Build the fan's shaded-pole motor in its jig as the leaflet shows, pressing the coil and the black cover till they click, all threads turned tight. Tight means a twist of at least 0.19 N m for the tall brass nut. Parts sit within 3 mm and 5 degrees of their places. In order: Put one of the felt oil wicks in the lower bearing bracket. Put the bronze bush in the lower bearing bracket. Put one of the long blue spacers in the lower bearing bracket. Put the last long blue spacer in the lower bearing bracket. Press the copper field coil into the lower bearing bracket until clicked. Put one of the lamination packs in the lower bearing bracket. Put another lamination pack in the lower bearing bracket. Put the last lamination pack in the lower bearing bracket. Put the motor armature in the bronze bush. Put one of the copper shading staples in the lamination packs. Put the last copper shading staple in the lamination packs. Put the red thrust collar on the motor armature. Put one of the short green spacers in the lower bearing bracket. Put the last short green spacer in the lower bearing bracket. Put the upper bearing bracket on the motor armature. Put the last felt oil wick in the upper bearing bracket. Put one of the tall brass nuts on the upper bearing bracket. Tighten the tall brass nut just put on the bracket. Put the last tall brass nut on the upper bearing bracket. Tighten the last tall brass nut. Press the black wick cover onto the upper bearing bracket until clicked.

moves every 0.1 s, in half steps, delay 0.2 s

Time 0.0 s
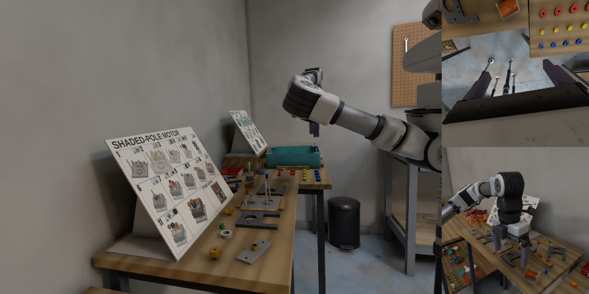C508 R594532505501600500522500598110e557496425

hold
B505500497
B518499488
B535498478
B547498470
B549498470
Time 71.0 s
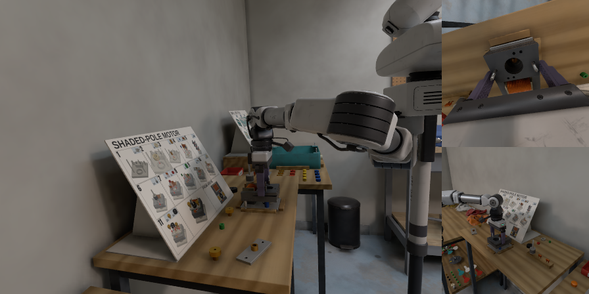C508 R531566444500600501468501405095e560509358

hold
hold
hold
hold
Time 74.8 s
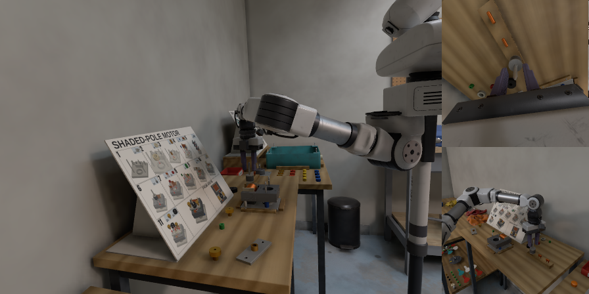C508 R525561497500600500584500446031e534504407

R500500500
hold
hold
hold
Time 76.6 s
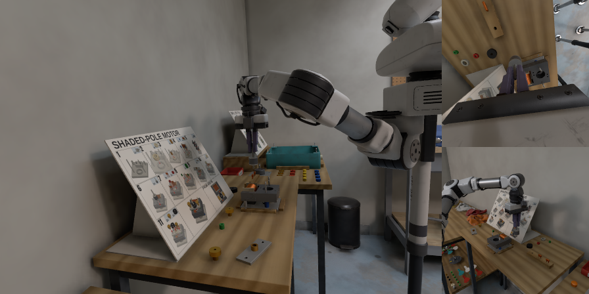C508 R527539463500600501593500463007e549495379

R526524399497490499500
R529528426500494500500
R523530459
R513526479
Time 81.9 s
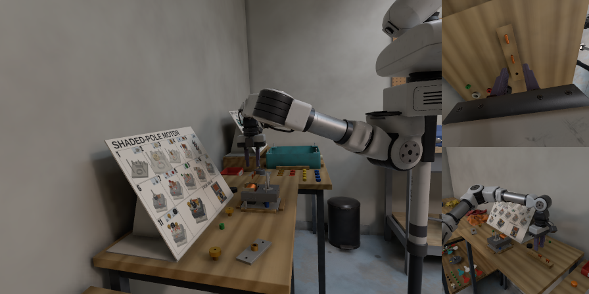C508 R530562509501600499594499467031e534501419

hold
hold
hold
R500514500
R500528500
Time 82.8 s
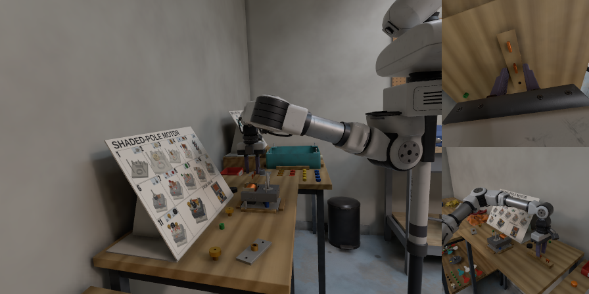C508 R530570510501600500594499467031e533505420

hold
hold
R500500500500500500468
hold
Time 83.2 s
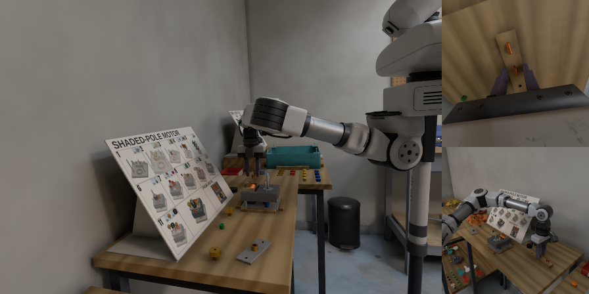C508 R530571510501600500594499467031e533505420

hold
hold
hold
hold
hold
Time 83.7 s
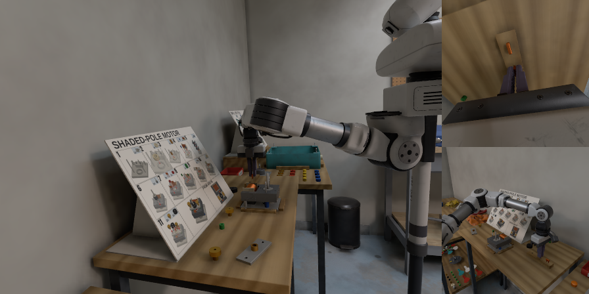C508 R530571510501600500594499467005e533505420

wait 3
R502500499
hold
hold
R502486499
R504470498
R505456498
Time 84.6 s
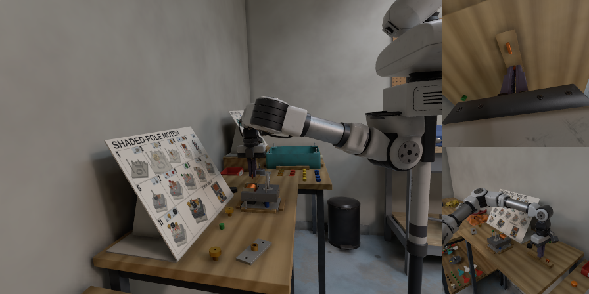C508 R530571510500600500594500467005e533505419

R506452493e506484493
R508444474e508480474
R511442451
R511450416
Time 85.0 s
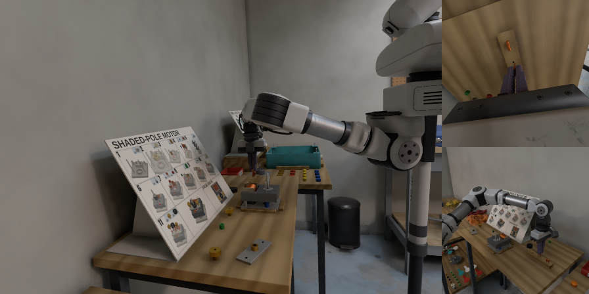C508 R531561508501600500594499467005e534501417

R508466389500500500500
R502482370
R495490365e541506370
R490494362e547516372
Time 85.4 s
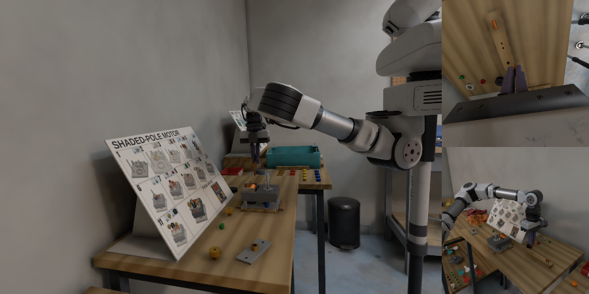C508 R532553488500600501594500467005e540497397

R489496365499498498500e554520380
R488498374e557520392
R488500389e555520410
R490502413e544520432
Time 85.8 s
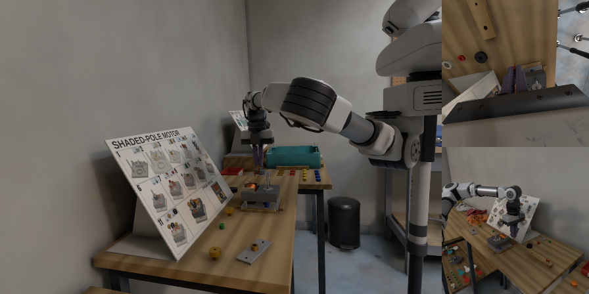C508 R531552465501600501595500468005e550500373

R494506437
R496516467
R499522487
R500518500
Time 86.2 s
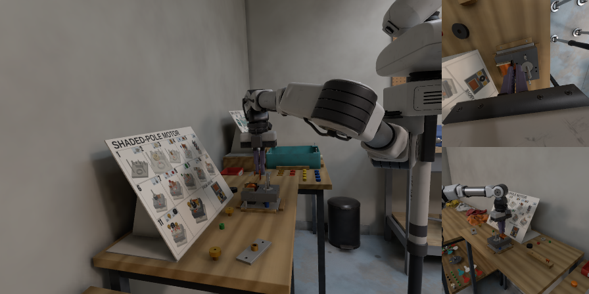C508 R529553448501600501595499468005e557504362

hold
hold
hold
R500506500500498500500
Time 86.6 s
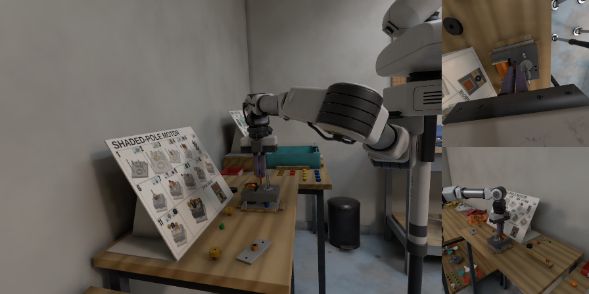C508 R529556448501600501595499468005e557505362

R500514500
R500518500
R500518500
R500522500
R500526500
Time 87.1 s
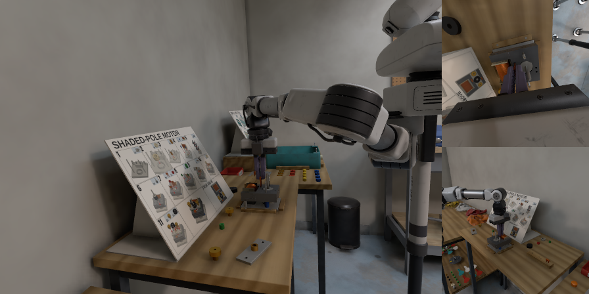C508 R529558448501600501595499469005e557506362

R500524500
R500520500
hold
hold
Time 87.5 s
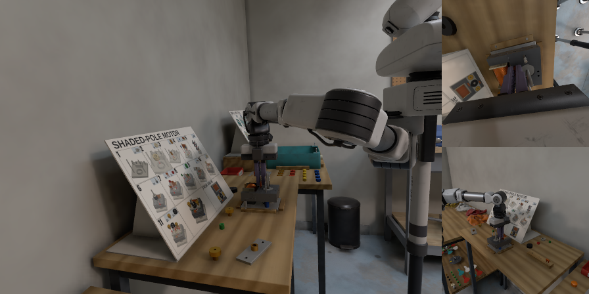C508 R529563448501600501595499469005e556508362

hold
R500500500500500500510
R500500500500500500508
hold
hold
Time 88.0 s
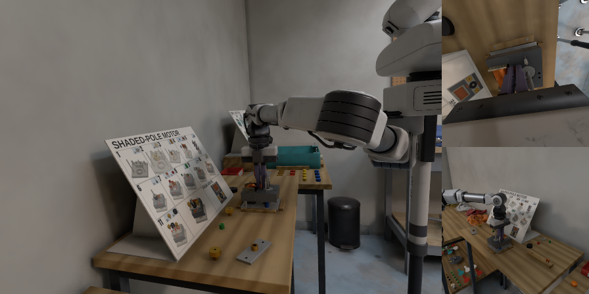C508 R529564448501600501595499469009e556508362

hold
hold
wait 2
R500486500
R501472506500500500519
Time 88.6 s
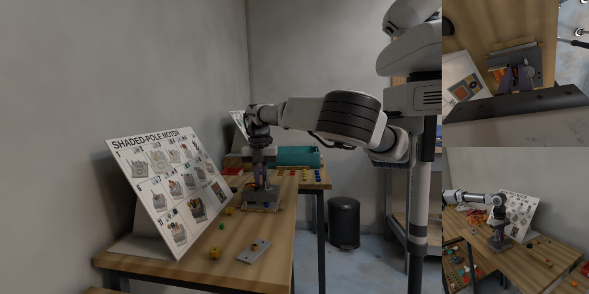C508 R529564448501600501595499469013e556508362

R501468532502500499500
R503476566504502498500e464488547
R506484602505504498500e445490573
R507490624510506498500e437496589
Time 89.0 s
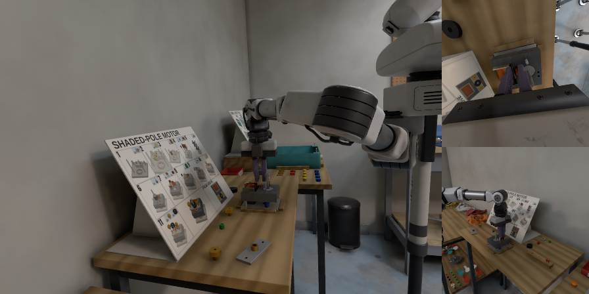C508 R530559454502600502595499468024e553505366

R510494636512508497500e437498600
R509498638514508496500e443504604
R509502640513508494500e448510606
R508504638513506494500e455514607
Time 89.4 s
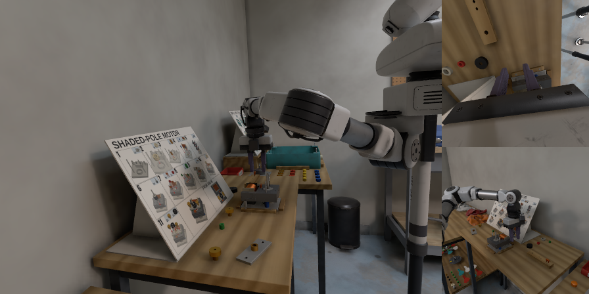C508 R531557483504599509593499463032e541504386

R509508634514506496500e464516606
R508512628512506497500e471518602
R506518609510506498500
R503522586
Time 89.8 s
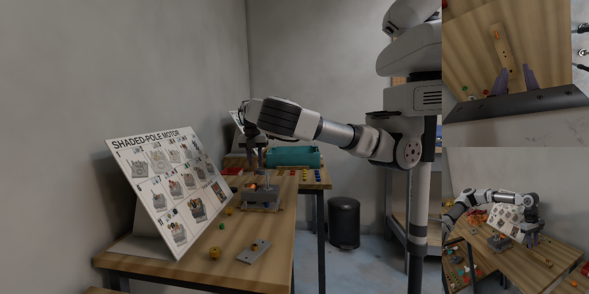C508 R533559506508598516591499460032e533507407

R501526552504502498500
R501524526
R500516509
hold
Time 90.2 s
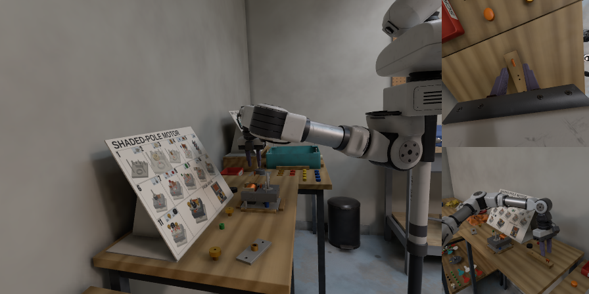C508 R534563519510598518591499458032e531510418

hold
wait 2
R500514500501498502500
R500528500
R500534500502498499500
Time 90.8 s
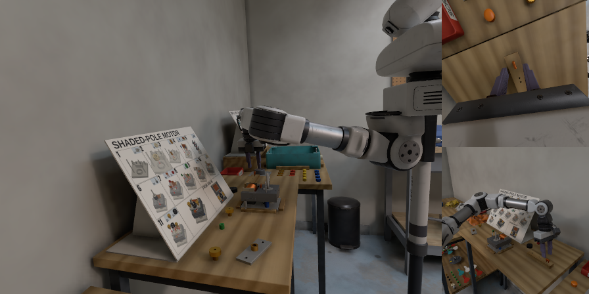C508 R533564519510598518591499458032e531511418

R498526501
R499516498
R500508500
hold
